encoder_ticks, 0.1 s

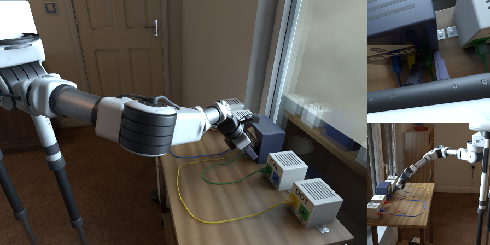R joints 22 88 -108 97 -132 54 -108, 831 271 37, 57 23 -79, 37 -93 0, 22. Torso joints 630. Base. Camera 714 -459 538, -16 87 -47, 98 18 0
2298,3050,814,3149,542,2660,822,22,630,0,0,2048

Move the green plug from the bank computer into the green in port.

2298,3050,814,3150,543,2660,822,0,630,0,0,2048
